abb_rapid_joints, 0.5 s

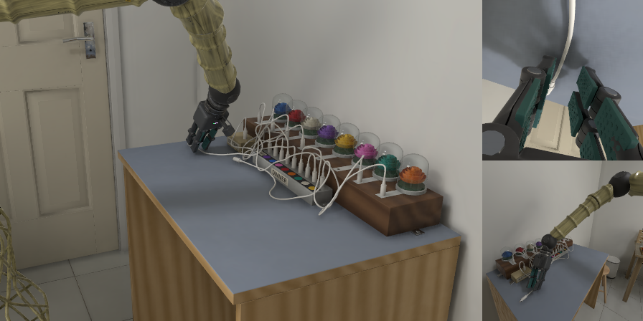R joints 101 6 45 85 -20 -34 94, 707 201 36, -24 53 -82, -91 -41 0, 27. Torso joints 711. Base. Camera 457 -1413 591, 22 91 -35, 97 -23 1
MoveAbsJ [101.0,5.6,45.1,84.6,-20.5,-33.7,94.3], vmax, fine, tool0;
g_MoveTo 26.6;
Set_torso [710.5];
Set_base [0.0,0.0,0.0];

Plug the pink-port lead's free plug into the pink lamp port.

MoveAbsJ [99.5,9.1,52.6,85.9,-17.7,-35.9,92.5], vmax, fine, tool0;
g_MoveTo 59.6;
